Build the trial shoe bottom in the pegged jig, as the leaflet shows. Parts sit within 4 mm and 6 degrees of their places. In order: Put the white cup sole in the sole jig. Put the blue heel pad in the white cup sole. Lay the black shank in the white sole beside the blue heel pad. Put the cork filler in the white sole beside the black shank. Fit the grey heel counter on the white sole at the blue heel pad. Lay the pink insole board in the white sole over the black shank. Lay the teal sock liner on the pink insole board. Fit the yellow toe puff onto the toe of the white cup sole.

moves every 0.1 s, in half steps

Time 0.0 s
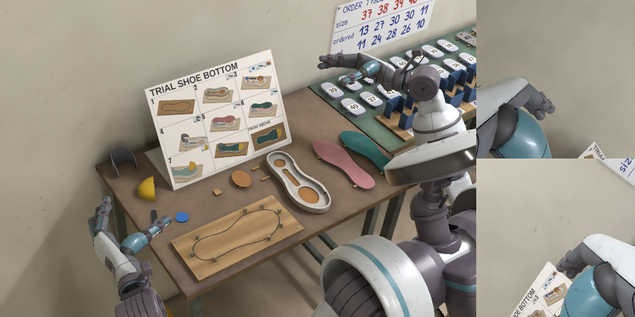C542 R575742613404501471471516594119t521486652i530630654m506630655e681834558 L450748475529501596596501471119t521513652i530370654m506370654e510850392

hold
B498502501
B495508502
B489516505
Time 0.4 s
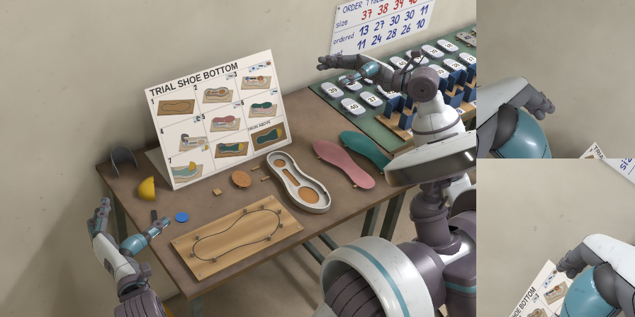C542 R574742612405500470471516594119t521486652i530630654m506630655e680834557 L450748474529502596596501471119t521513652i530370654m506370654e510850390

B484524507
B480530508
B479532509
B479532509
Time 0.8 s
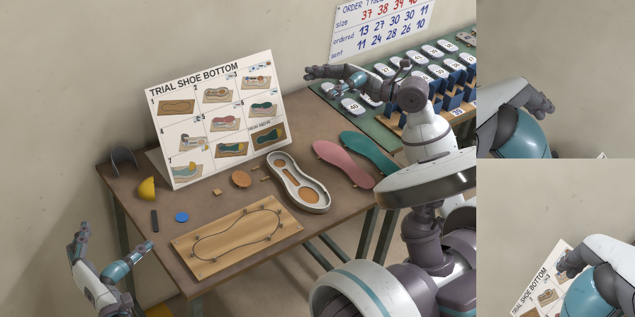C542 R562742596405501468468516594119t521486652i530630654m506630655e671834546 L441748454527501596596501473119t521513652i530370654m506370654e505850375

B480529509
B483525507
B488519505
B493511503
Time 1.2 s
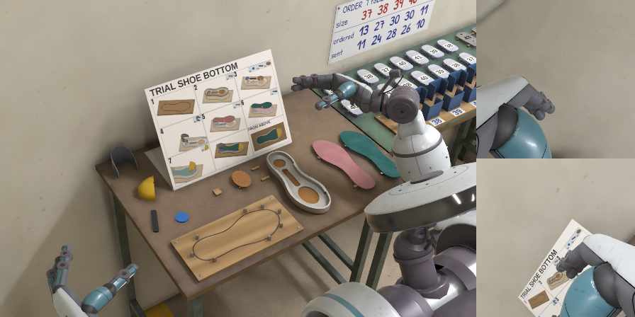C542 R554742583406501466467516593119t521486652i530630654m506630655e663834535 L436748440525501597597501475119t521513652i530370654m506370654e500850361

hold
hold
hold
hold
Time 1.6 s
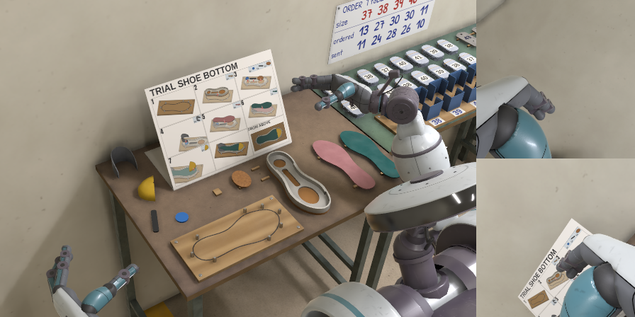C542 R554742584406500466467516593119t521486652i530630654m506630655e663834534 L436748441525501597597501475119t521513652i530370654m506370654e500850360

hold
hold
hold
hold
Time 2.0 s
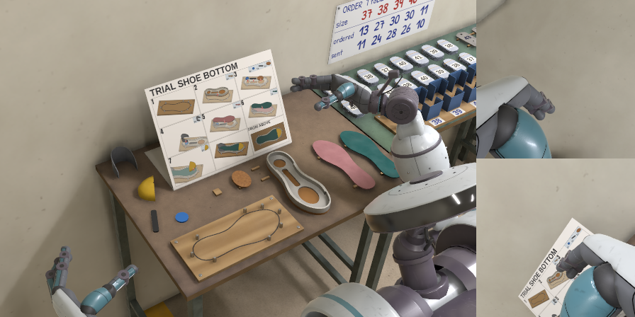C542 R554742584406501466466516593119t521486652i530630654m506630655e663834534 L436748440525501597597501475119t521513652i530370654m506370654e500850360

R497524492505514483500t500503501i500497501m500497500
R493546483510528466500t500506501i500494501m500493500
R494554477512536453500t500509501i500491501m500490500
R492554477509542446500t500510501i500490500m500489500
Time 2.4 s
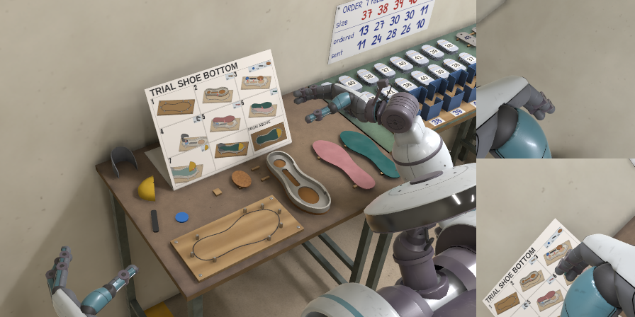C542 R553752581404526486490515598107t522494653i530621655m506622654e668831536 L436748440525501597597501475119t521513652i530370654m506370654e500850360

R490552479506544442500t500511500i500490500m500489500
R487550482502544441500t500502500i500501500m500499500
R487548484495544440500t500510501i500495501m500497500
R485544484492542443500t500500499i500498500m500498500
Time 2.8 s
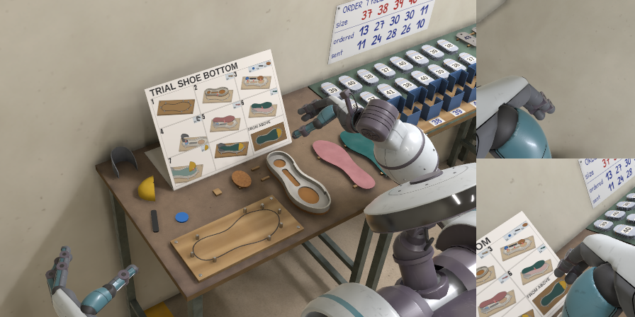C542 R551764579423562515528513595092t521503654i530615655m506616654e662816549 L436748440525501597597501475119t521513652i530370654m506370654e500850360

R485530486492532457500t500503500i500497500m500495500e457400567
R488518490493520471500t500500499i500499499e516370566
R499514496494514479500t500501500i500502499m500499500e543352559
R499514496493512481500t500510500i500496500m500497500e539354550
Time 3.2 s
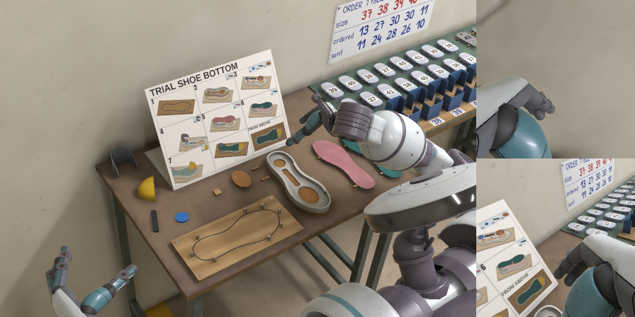C542 R550770578440576523546509589088t522504653i530614654m506612655e661793562 L436748440525501597597501475119t521513652i530370654m506370654e500850360

R495516497491512481500t500501500i500499500m500499500e527358540
R493514497491512481500t500499500i500497500e512366530
R495516497491512481500e500374522
R497516496491514481500e493376518
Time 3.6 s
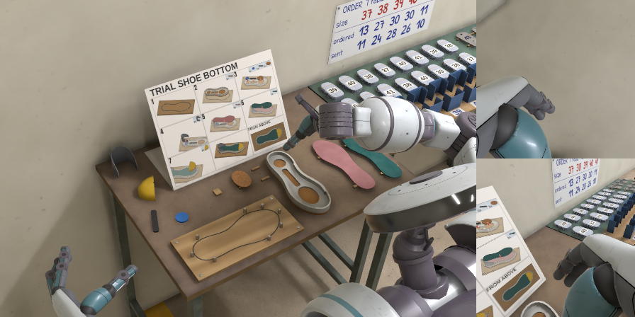C542 R549774577452585524555507583085t521505653i530611655m506611655e664765568 L436748440525501597597501475119t521513652i530370654m506370654e500850360

R498516498489516482500e477380510
R495518497488516480500e469390506
R493520495488516480500e464402502
R491524496486518478500e451406499
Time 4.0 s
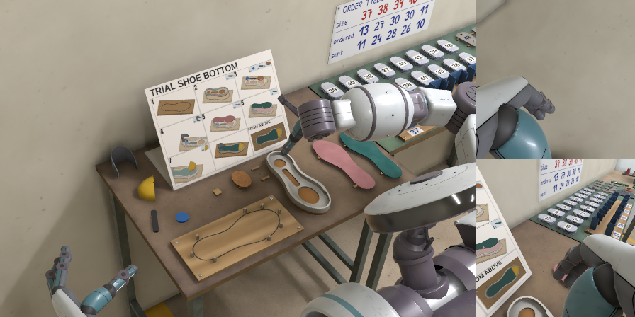C542 R549778576467592522566505575086t521505653i530611655m506611654e658742570 L436748440525501597597501475119t521513652i530370654m506370654e500850360

R489538496478528469500e422396494 Le498500502
R487550494471536461500e394396487
R485558495467538461500e389420483
R487558496468534467500e404454485
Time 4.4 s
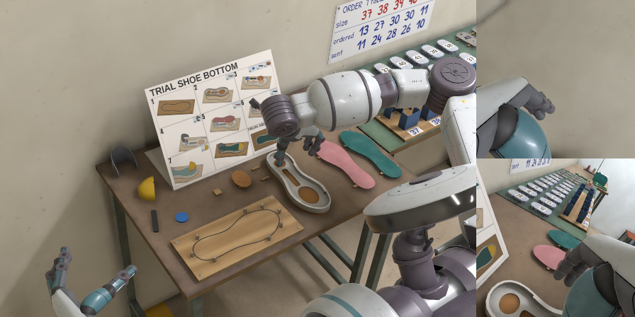C542 R547789574495600507583500555086t521505653i530611655m506611654e640722568 L436748440525501597597501475119t521513652i530370654m506370654e500850360

R494538499480522481500e446480491
hold
hold
R502498498500498500500
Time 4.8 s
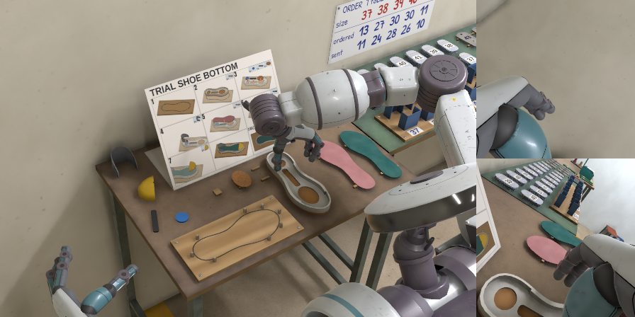C542 R548793574501600501587499550086t521505653i530611655m506611654e633720567 L436748440525501597597501475119t521513652i530370654m506370654e500850360

R498506498
R497534494e489490496
R496560491500500498500e476474490
R499558492e474470488
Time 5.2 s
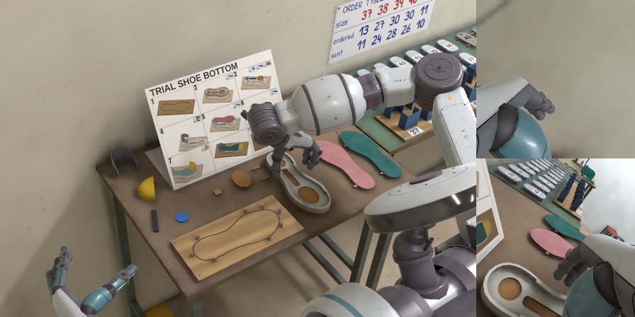C542 R547801573502600501586498550086t521505653i530611655m506611654e630718566 L436748440525501597597501475119t521513652i530370654m506370654e500850360

R499542496e482470489
R502528500e484478491
R502520502e491484494
hold
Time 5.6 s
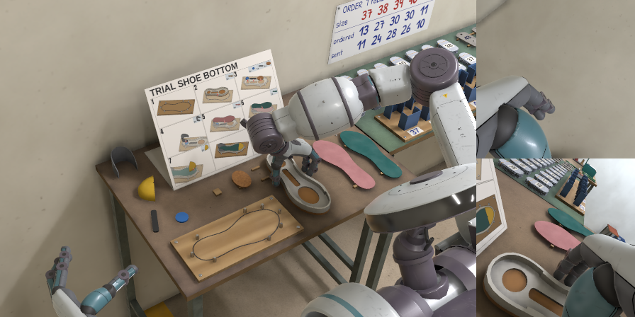C542 R547807573502600501586498550086t521505653i530611655m506611654e626713564 L436748440525501597597501475119t521513652i530370654m506370654e500850360

hold
hold
Rt500503500i500496500m500497500
Rt500505500i500495500m500495500
Ri500495500m500495500
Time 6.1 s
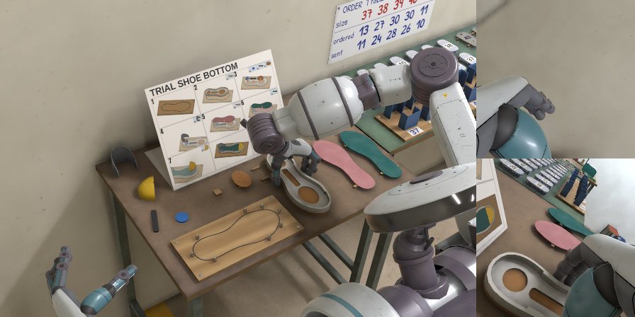C542 R547807573502600501586498550081t522507653i530608655m506609655e626713564 L436748440525501597597501475119t521513652i530370654m506370654e500850360

Rt500504500i500495500m500495500
Rt500504500i500495500m500495500
Rt500504500i500495500m500495500
Rt500504500i500495500m500495500
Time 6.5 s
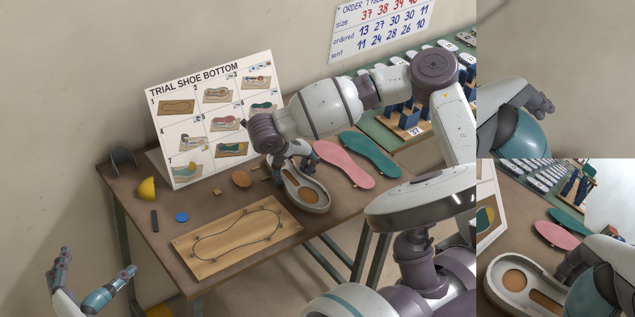C542 R547807573502600501586498550069t522512653i530601655m506602655e626713564 L436748440525501597597501475119t521513652i530370654m506370654e500850360

Rt500504500i500495500m500501500
Rt500499500i500495500
Rt500504500i500498500m500498500
Rt500514499i500492499m500494499
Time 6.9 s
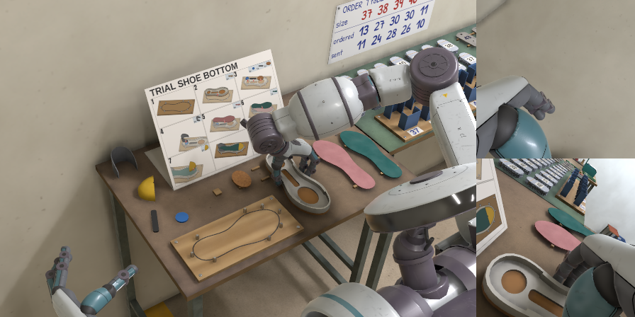C542 R547807573502600501586498550069t521512653i530598655m506603655e626713564 L436748440525501597597501475119t521513652i530370654m506370654e500850360

Rt501525497i500487498m500490498
Rt502526497i500485498
Rt502527497i500483498m500490499
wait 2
Rt502526496m500490498
R500488498500498500500
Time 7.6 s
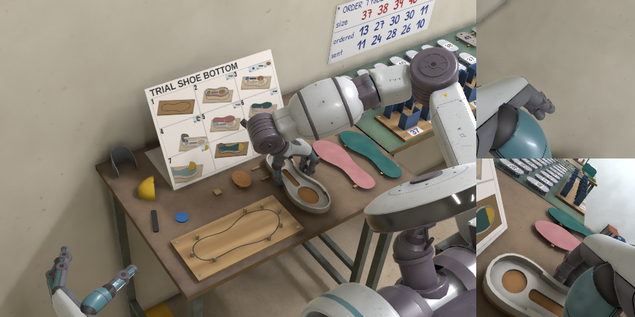C542 R547806573502600501586498551064t522515653i530598655m506600655e626713564 L436748440525501597597501475119t521513652i530370654m506370654e500850360

R498468498500494500500
R487446482500480500500
R467432453500460500500e497454482
R450438428500442500500e484448477
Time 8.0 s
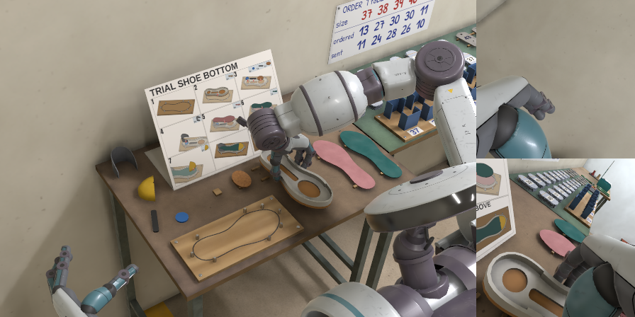C542 R542795567501600501574498567064t522515653i530598655m506600655e627707562 L436748440525501597597501475119t521513652i530370654m506370654e500850360

R440462413500432498500e472462479
R437486410498430498500e469476483
R438496414498430500500e473482487
R440498417498430500500e478488490
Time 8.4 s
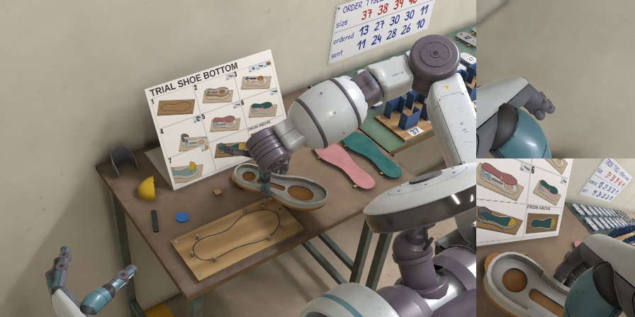C542 R529792548502600502532497595064t522515653i530598655m506600655e621700558 L436748440525501597597501475119t521513652i530370654m506370654e500850360

R442498415498428500500e480492491
R440498413498428502500e482494493
R439498411498428502500e481496493
R437498408498430500500e474500492
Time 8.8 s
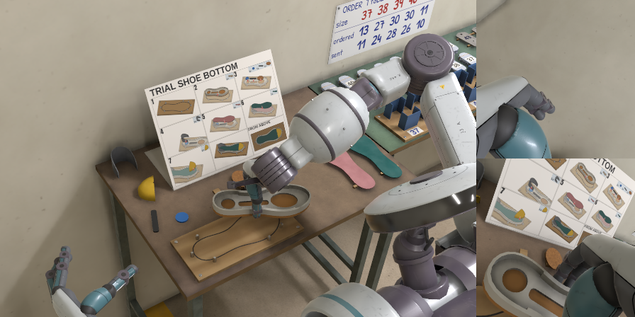C542 R517792530501600503480497598064t522515653i530598655m506600655e616698556 L436748440525501597597501475119t521513652i530370654m506370654e500850360

R432498404498432500500e466502490
R435504412496444503500e464508492
R451510432496460503500e466512494
R472512458498478502500e477512498
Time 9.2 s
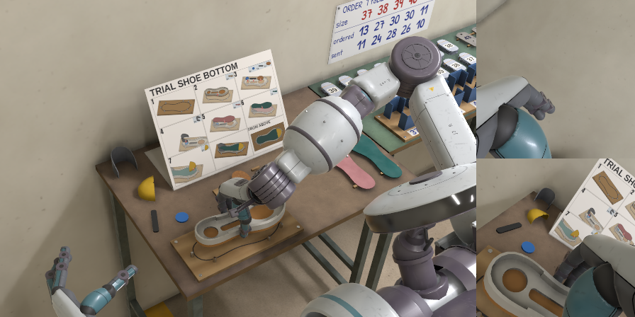C542 R505793513500600503446498584064t522515653i530598655m506600655e607699553 L436748440525501597597501475119t521513652i530370654m506370654e500850360

R487506484498492502500e490508500
Re500502502
R500500502498500500500
hold
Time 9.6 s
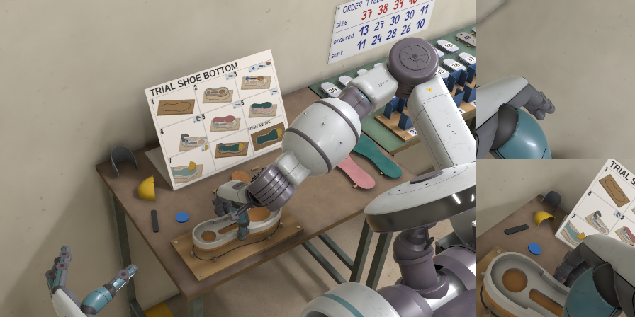C542 R504793512499600502445498583064t522515653i530598655m506600655e606700553 L436748440525501597597501475119t521513652i530370654m506370654e500850360

hold
R498512502502500498500
R499524506505500495500
R499526504
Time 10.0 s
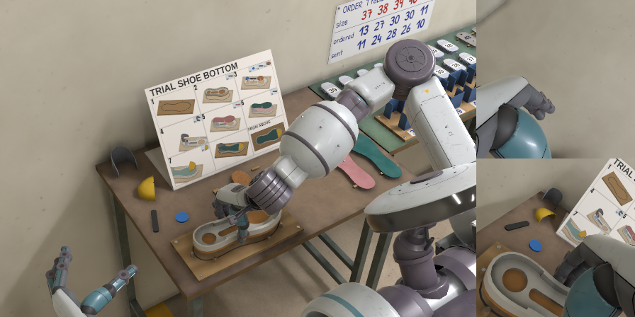C542 R504796513501600504444498583064t522515653i530598655m506600655e605701553 L436748440525501597597501475119t521513652i530370654m506370654e500850360

R498520502
R500518502502500500500
R500518502
R500518500e491504497
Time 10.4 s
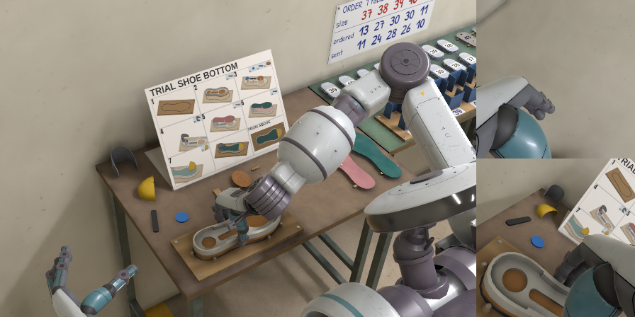C542 R504800513502600505444497583064t522515653i530598655m506600655e603704554 L436748440525501597597501475119t521513652i530370654m506370654e500850360

R500516498
R500510498
hold
hold
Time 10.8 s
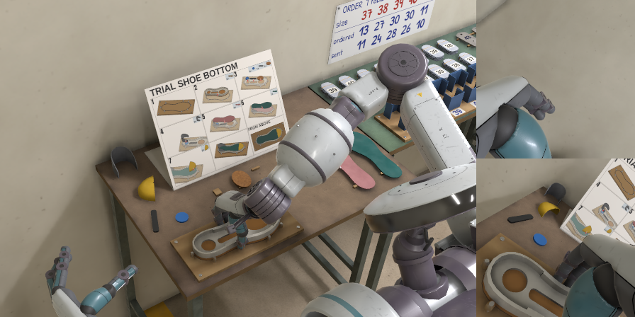C542 R504803513502600505444497583064t522515653i530598655m506600655e602704553 L436748440525501597597501475119t521513652i530370654m506370654e500850360

hold
R500500500t501520498i500487499m500493499
Rt500507500i500496500m500497500
Rt500499500i500501500m500501500
hold
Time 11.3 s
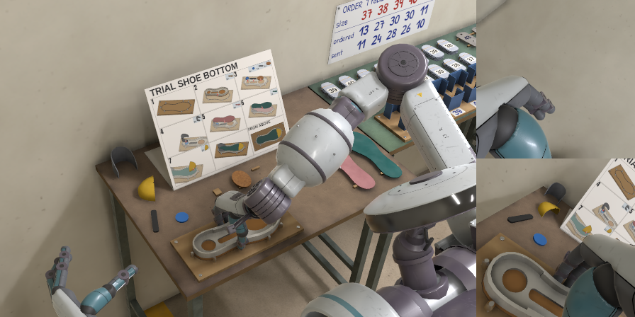C542 R504803513502600505444497583067t522513654i530599655m506602655e602704553 L436748440525501597597501475119t521513652i530370654m506370654e500850360

Ri500501500m500501500
Rt500499500i500501500m500501500
Rt500498500i500503500m500503500
Rt500494500i500508500m500507500
Rt500493500i500509500m500507500
Rt500496500
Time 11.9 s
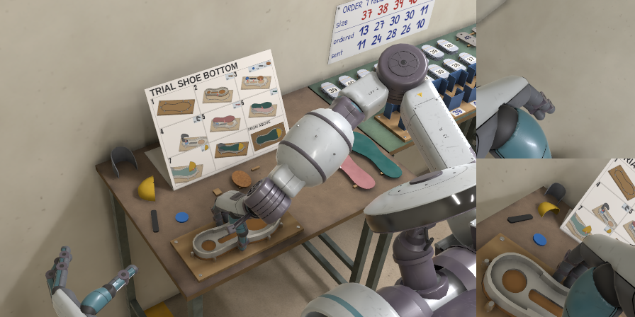C542 R504803513502600505444497583080t522507654i530607655m506608655e602704553 L436748440525501597597501475119t521513652i530370654m506370654e500850360

hold
hold
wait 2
R500480500m500500499
R500464500
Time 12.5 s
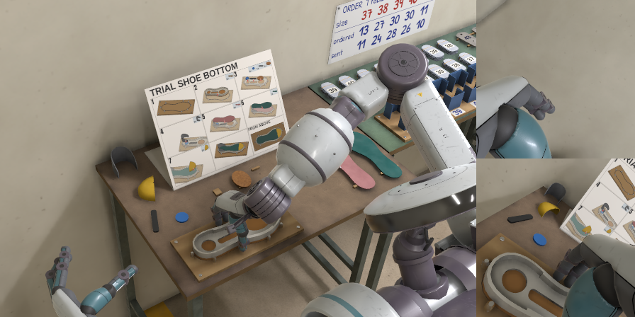C542 R504802513502600505444497583083t522506653i530609655m506610655e602704553 L436748440525501597597501475119t521513652i530370654m506370654e500850360

R500470500
hold
R500500500
hold
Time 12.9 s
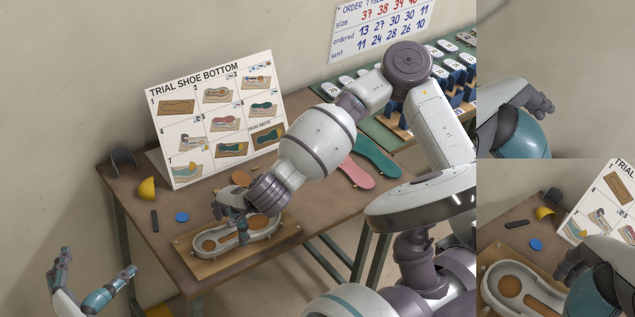C542 R504798513502600505444497583083t522506653i530609655m506610654e603702553 L436748440525501597597501475119t521513652i530370654m506370654e500850360

hold
Rt500498500i499503500m500493499
Rt499492500i496510500m500470488
Rt500485500i494515500m501453466
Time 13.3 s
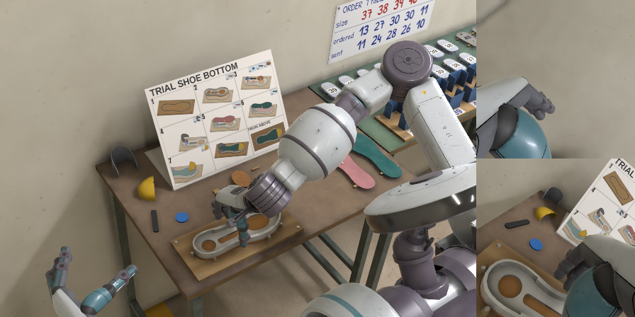C542 R504798513502600505444497583081t521501654i528616655m506590648e603702553 L436748440525501597597501475119t521513652i530370654m506370654e500850360

Rt500483499i493513499m502455449
Rt500488498i495509498m501474458
Ri497505498m501492476
Rm501498493
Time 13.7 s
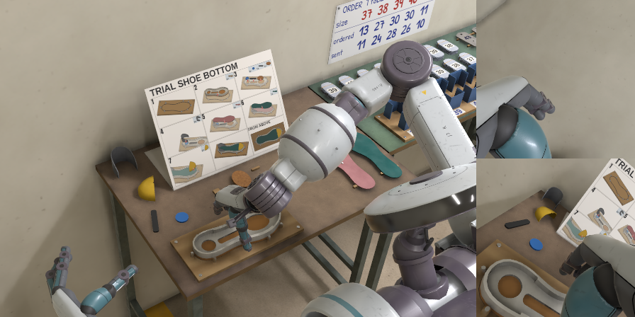C542 R504798513502600505444497583083t521487652i522627654m508555600e603702553 L436748440525501597597501475119t521513652i530370654m506370654e500850360

Rm501499493
Rm500499495
hold
hold
hold
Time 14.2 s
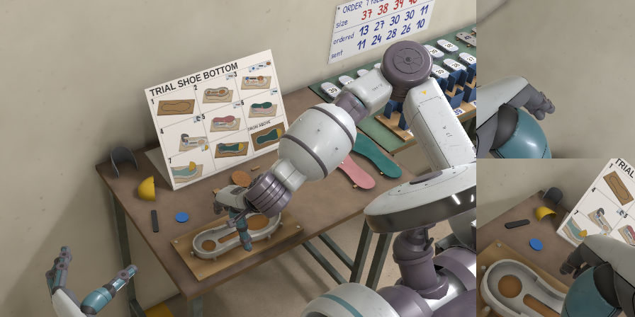C542 R504798513502600505444497583084t521486652i522628653m508554594e603702553 L436748440525501597597501475119t521513652i530370654m506370654e500850360

R493482505500496500500t500508501i499496501e508490499
R482466513498490500500t500512501i499493501e518484499
R459472530498476500500t500514501i500491501e521496506
R441490543498464502500t500512501i500492500e521518517
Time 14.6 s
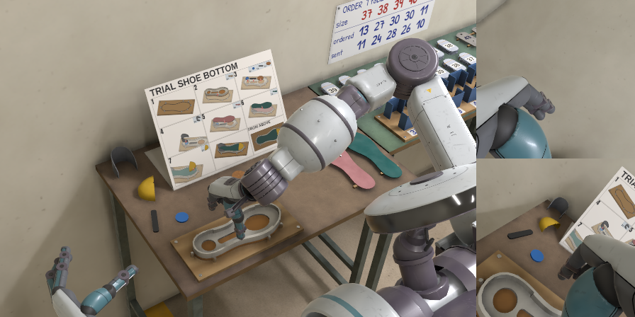C542 R498793517501600505435497576065t521499653i521616657m508554594e606700553 L436748440525501597597501475119t521513652i530370654m506370654e500850360

R430500551498456502500t500511500i500495498e520532523
R428502553496452503500t500511500i500497498e521540525
R430502551497450505500t500510496i500496499e516540522
R432504549497450505500t501511489i500493500e509540519
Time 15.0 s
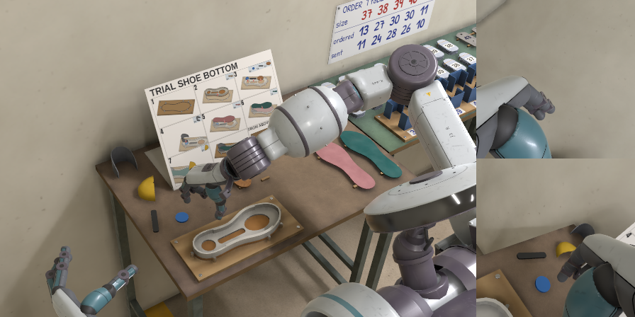C542 R483793528499600503413498549049t521513652i521611655m508554594e609707557 L436748440525501597597501475119t521513652i530370654m506370654e500850360

R435514548497452505500t502511484i500490496e499546516
R441528543497458505500t502508485i501489491e492546514
R461536529497470505500t502504490i502490486e492544512
R480536514498482502500t501504495i503491484
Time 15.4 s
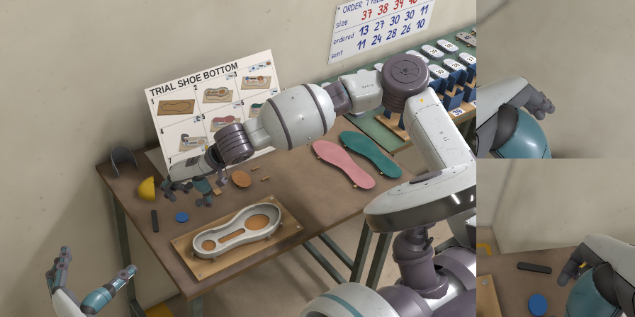C542 R473798535498600501404497526032t524523635i523597646m508554594e607716560 L436748440525501597597501475119t521513652i530370654m506370654e500850360

R493522505500492502500t500504497i500497498m500500499
R498508500t500508498i499497505m500500497
Rt500501500i501499497m500501500
Rt500498500i501499492
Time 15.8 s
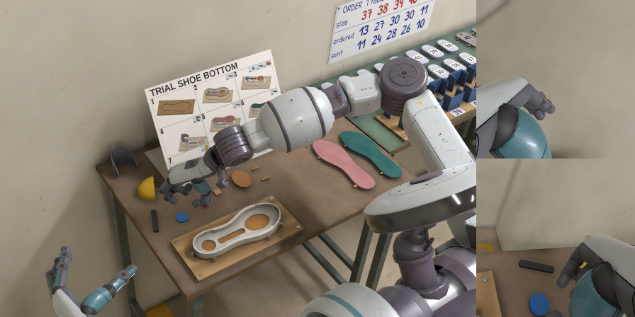C542 R473801535497600501403497523024t524528633i524591640m508554592e607718560 L436748440525501597597501475119t521513652i530370654m506370654e500850360

Rm500500501
R500504498t500499500i499502501
R491524494t500506499i500496501m500500497
R484546491498498500500t500500501i500499499m501500500
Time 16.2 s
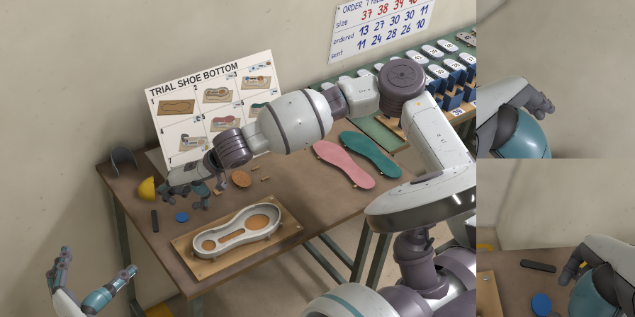C542 R471804534497600501403496523024t524529633i524591637m508554591e606719560 L436748440525501597597501475119t521513652i530370654m506370654e500850360

R486554492t500501500i500499499e480528500
R491542497t500502500i501495498m500500498
R498528498t500498500i500500499m500500501
R500516498
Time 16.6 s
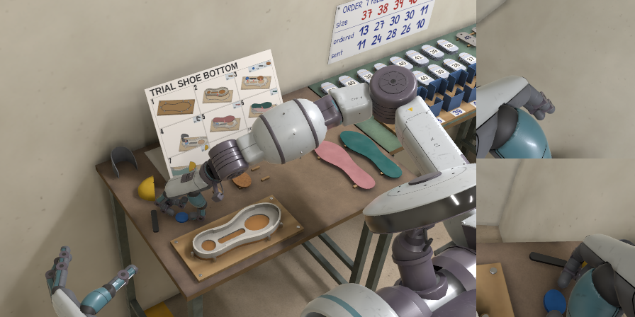C542 R470812534497600500403497522023t524528633i525589635m509554592e603725561 L436748440525501597597501475119t521513652i530370654m506370654e499850360

R502508500i500503500m500500502
hold
R500500500
Rt500501500i500499500
Rt500505500i500495500
hold
